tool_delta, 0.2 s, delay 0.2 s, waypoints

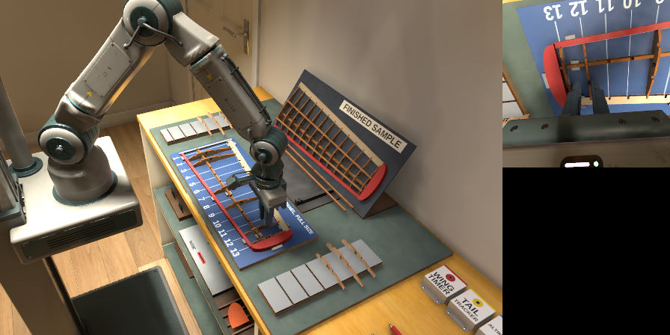R 49 733 725, 1 100 1, -43 0 90, 15. Base. Camera 801, 1 62 79, 100 -2 0

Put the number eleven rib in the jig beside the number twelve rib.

R490477493500500523500 B500500500
